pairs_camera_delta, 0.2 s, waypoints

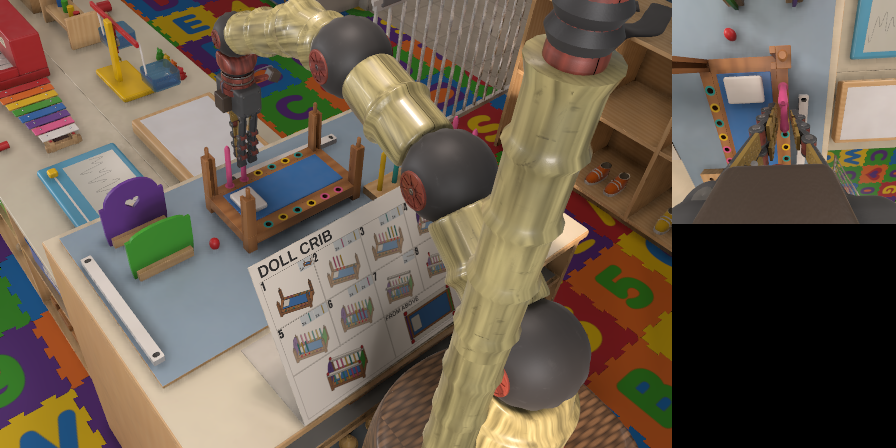R -199 -153 1437, -5 71 71, -62 -58 53, 21. Base. Camera 1037, 5 -71 -70

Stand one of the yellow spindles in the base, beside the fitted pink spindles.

position x=+1 y=-14 z=-13 rotation rx=+0.0 ry=-0.1 rz=+0.1
